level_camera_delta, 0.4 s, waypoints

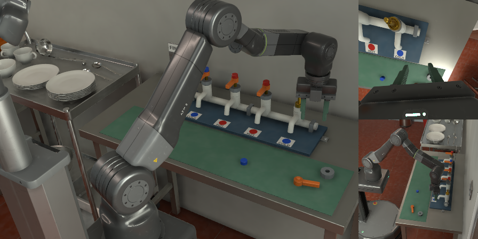R 342 765 1127, 0 100 0, 96 0 -29, 52. Base. Camera 894, -5 55 83, 100 9 0

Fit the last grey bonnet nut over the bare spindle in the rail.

R515579371500460500500 B500500500
